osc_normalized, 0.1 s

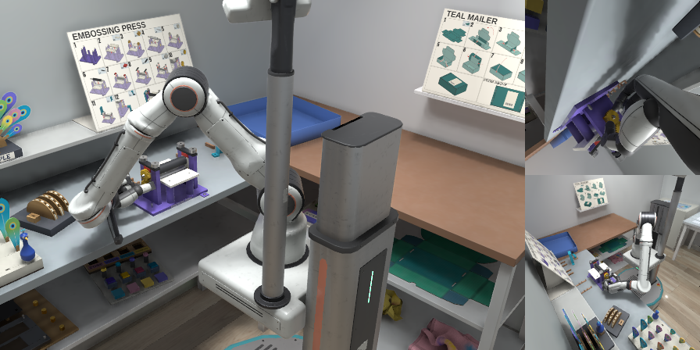R 521 86 69, -2 -100 2, 92 -2 -39, 15, tips 25 41 154, 25 89 156, 9 64 89, -15 60 79, -31 59 72. Base. Camera -752 971 889, 60 -66 -46, -73 -68 2

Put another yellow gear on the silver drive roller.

[0.000, 0.000, 0.000, 0.000, 0.000, 0.000, 0.79, 0.000, -0.019, 0.004, -0.001, 0.019, 0.006, 0.000, 0.000, 0.000, 0.000, 0.000, 0.000, 0.000, 0.000, 0.000, 0.000, 0.000, 0.000]
